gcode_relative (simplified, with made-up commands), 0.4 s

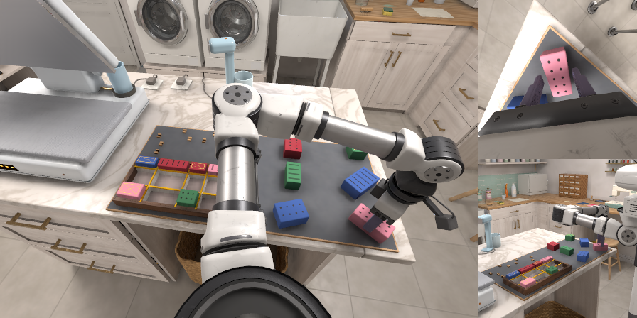R 552 -289 933, 0 0 -100, -77 64 0, 57. Base. Head 9 49. Camera 247 12 1451, 65 10 -75, 15 -99 0

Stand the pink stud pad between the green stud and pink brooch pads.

G91 G1 X0.1 Y0.3 Z-4.3 A0.0 B0.0 C0.0 S2.8
